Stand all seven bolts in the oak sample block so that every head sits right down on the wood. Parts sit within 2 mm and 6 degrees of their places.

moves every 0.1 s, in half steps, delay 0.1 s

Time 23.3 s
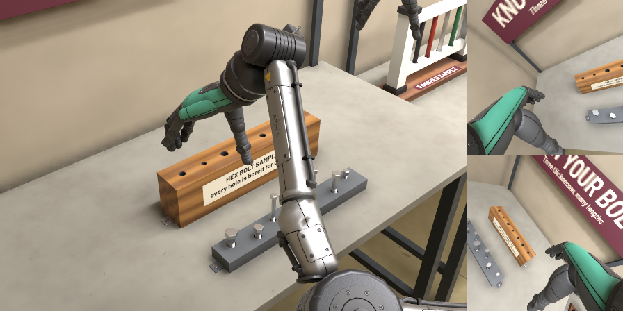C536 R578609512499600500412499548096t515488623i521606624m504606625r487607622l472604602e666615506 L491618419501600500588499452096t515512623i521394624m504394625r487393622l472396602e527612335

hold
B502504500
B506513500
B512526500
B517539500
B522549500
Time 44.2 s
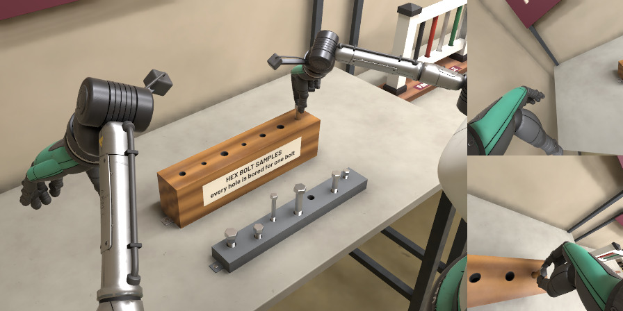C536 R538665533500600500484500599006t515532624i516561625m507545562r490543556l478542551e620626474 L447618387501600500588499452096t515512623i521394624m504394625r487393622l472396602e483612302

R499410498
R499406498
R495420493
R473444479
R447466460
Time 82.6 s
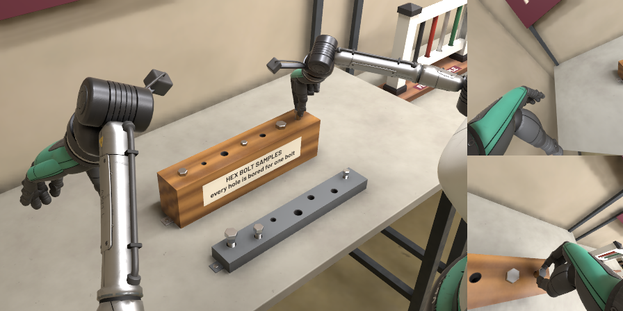C536 R537672533500600500485500599006t516532624i516561626m507545562r490543556l478541551e620628474 L447618387501600500588499452096t515512623i521394624m504394625r487393622l472396602e483612302

R501506497t500499500i500501500
R499500498t500499500
Rt500498500i500502500
Rt500497500i500502500
Rt500494500i500507500m500500502r500499501l500499501
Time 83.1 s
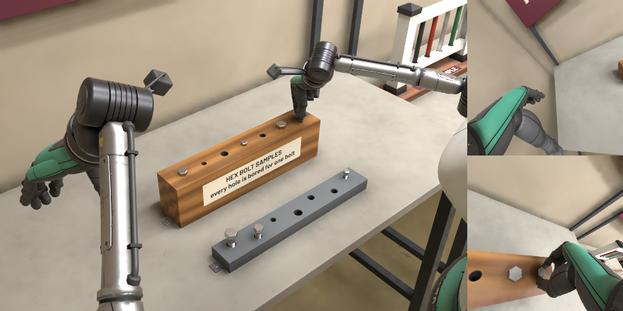C536 R537674533500600500485500599010t516529624i516563626m507545562r490543556l478541551e620628474 L447618387501600500588500452096t515512623i521394624m504394625r487393622l472396602e483612302

R500500500i499509499r500499502l501498503
Ri499509499m500499507r500498506l501498505
Rm500500506r500499504
R500490500t499500500i500499500m500500506r500497504
R499476498m500499505r500498503l500500502
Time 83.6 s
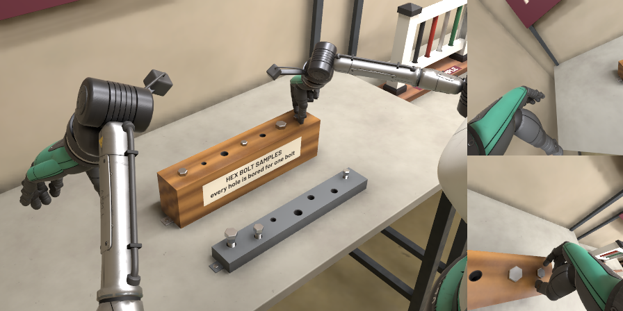C536 R537674533500600500485500599020t516524624i515573625m507545569r490541561l479539556e620628474 L447618387501600500588499452096t515512623i521394624m504394625r487393622l472396602e483612302

R493466483r500499503
R482466460m499500502l500500502
R468474431t500497500i500502500m499500501r500500502e490492502
R457486407r500500502l500500502
R452496394m500500501r500501501
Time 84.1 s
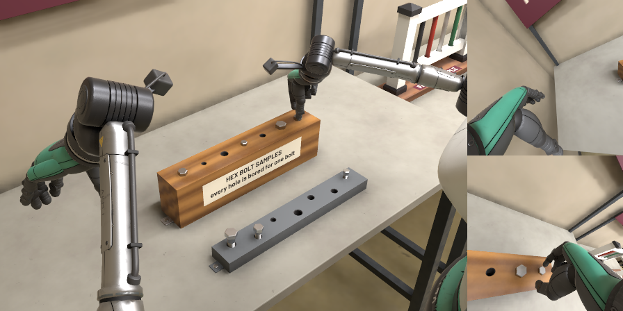C536 R533667523500600500485500599020t515523624i515571625m506543574r490539565l478539558e619626474 L447618387501600500588499452096t515512623i521394624m504394625r487393622l472396602e483612302

R450500391r500501501
R448500392
R448500392l501500500
R448500390
R450500391e437512495
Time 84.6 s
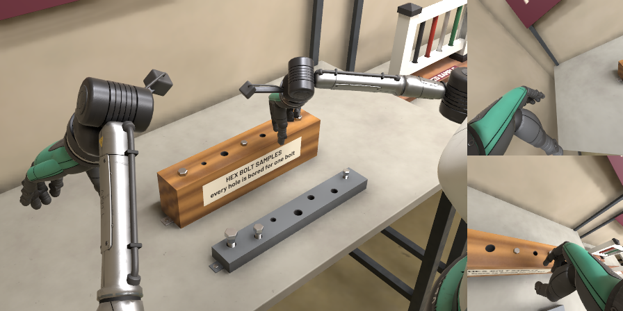C536 R520667496500600500485500599022t515521624i515573625m506543574r490540566l479539560e607630474 L447618387501600500588499452096t515512623i521394624m504394625r487393622l472396602e483612302

R450500391e431510491
R450500391e426514486
R448502392e420516481
R449506393e417516475
R450516395e419514470
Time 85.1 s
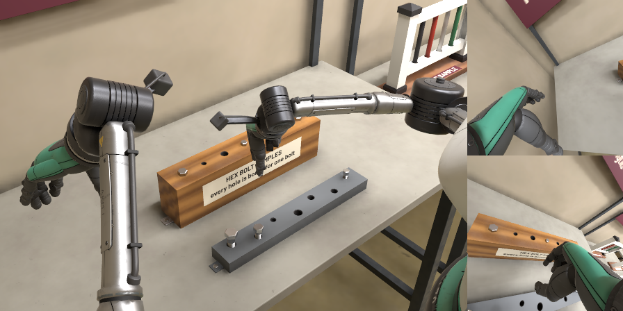C536 R507667469500600500485500599022t515521624i515573625m506543574r490540566l479539559e589634471 L447618387501600500588499452096t515512623i521394624m504394625r487393622l472396602e483612302

R453526396e420502467
R458538409e433488472
R470550432e450494476
R482550458
R491540480
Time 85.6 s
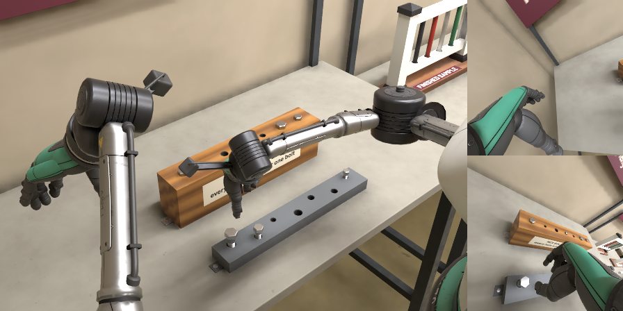C536 R496676447500600500485500599022t515521624i515573625m506543574r490540566l479539559e574634464 L447618387501600500588499452096t515512623i521394624m504394625r487393622l472396602e483612302

R498524494
R500514500
R502508499
hold
hold
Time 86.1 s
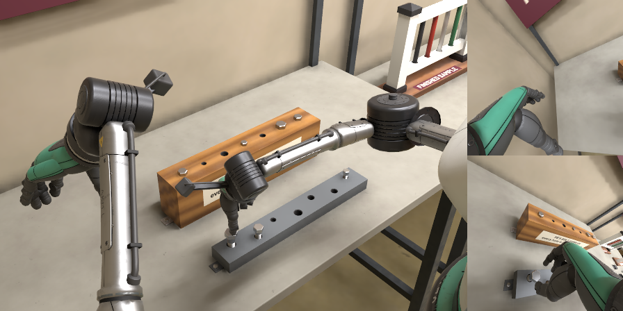C536 R495681445500600500485500599022t515521624i515573625m506543574r490540566l479539559e573636463 L447618387501600500588499452096t515512623i521394624m504394625r487393622l472396602e483612302

hold
R500512500
R500526500
R502532499
R500528500t500503500i500498500
R500518500t500505500i500496500
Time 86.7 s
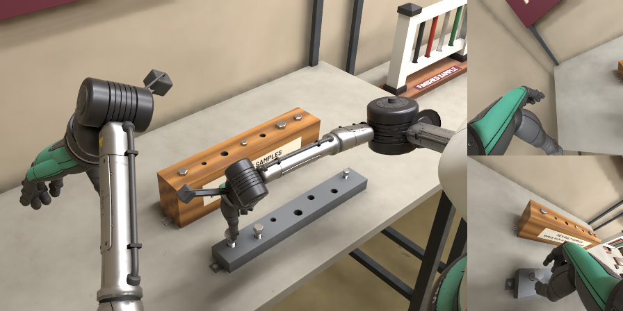C536 R496686445500600500485500599022t515521624i515573625m506543574r490540566l479539559e574639463 L447618387501600500588499452096t515512623i521394624m504394625r487393622l472396602e483612302

R500512500t500505500
Rt500505500i500496500
Rt500504500i500496500
Rt500504500i500496500
Rt500504500i500496500
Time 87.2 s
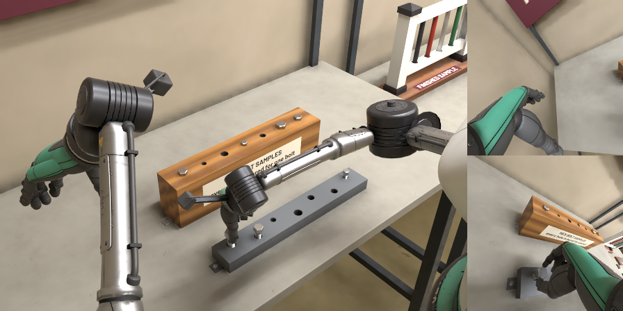C536 R495688445500600500485500599012t515529624i515567625m506543574r490540566l479539559e574639463 L447618387501600500588499452096t515512623i521394624m504394625r487393622l472396602e483612302

Rt500499500i500496500
Rt500503499i500498499
Rt501508498i501494498m500500498r500500498l500500498
R502490499t501514496i501490497m500500497r500500497
R502474499i501489497m500500497r500500497l501500497
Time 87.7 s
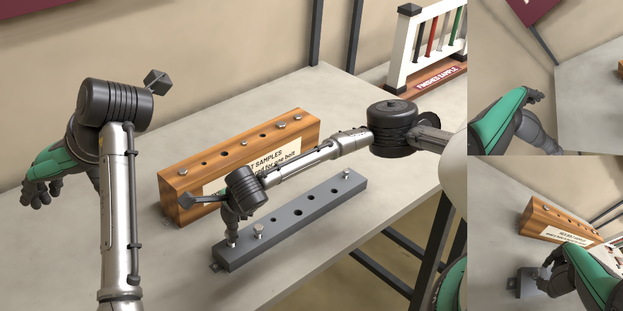C536 R495688445500600500485500599009t515530624i516565625m506544573r490540565l479539558e574639463 L447618387501600500588499452096t515512623i521394624m504394625r487393622l472396602e483612302

R501444502m500500497r500500497
R499410503i502488497m500500497r500500497l501500498e493448509
R496390517m500500497r500500497l500500498e496416515
R496388537m500500497r500500497l500500498e505400517
R496406565e519416518
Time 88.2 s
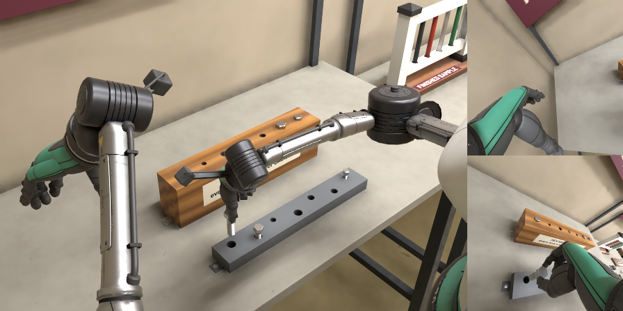C536 R495670447500600500485500599009t515531624i516565625m506544568r490540561l479539555e574625466 L447618387501600500588499452096t515512623i521394624m504394625r487393622l472396602e483612302

R493426588m500500497r500501497l500501498e527444517
R492452608e531472515
R491470615m500500497l500501498e530486513
R491486620m500501498r499501499e524494511
R491496620e517500508
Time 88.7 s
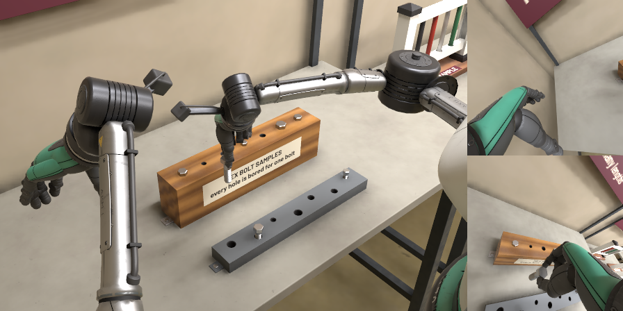C536 R494656472500600499485501599009t515531624i516565625m506544564r491541557l479540552e580616469 L447618387501600501588500452096t515512623i521394624m504394625r487393622l472396602e483612302

R491502611e513502505
R491508595m500500499r500501499l500501499e505506502
R494514570e500512500
R497518543
R497516519
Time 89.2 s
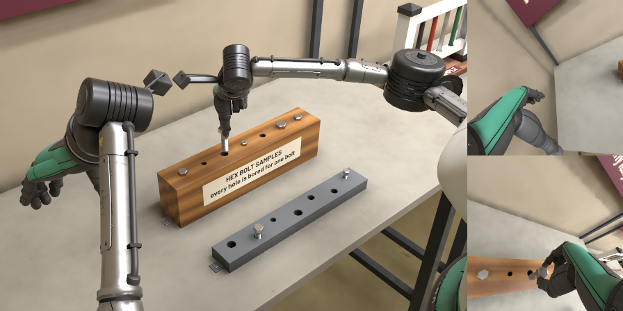C536 R492657495500600499485501599009t515531624i516565625m506545563r490542556l478542551e581618470 L447618387501600500588499452096t515512623i521394624m504394625r487393622l472396602e483612302

R500514504
hold
hold
hold
hold
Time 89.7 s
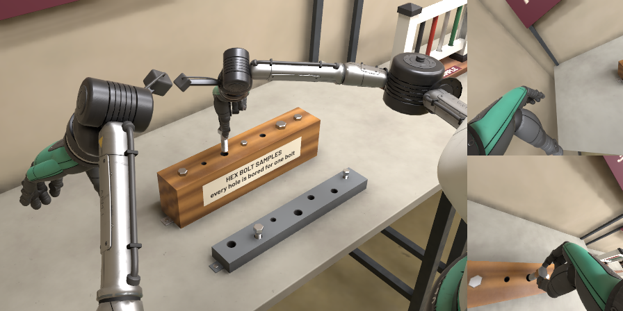C536 R492660497500600500485500599009t515531624i516565625m506545563r490542556l478542551e582619470 L447618387501600500588499452096t515512623i521394624m504394625r487393622l472396602e483612302

R500502500
R499506498
R499508498
R499508498
R499508498
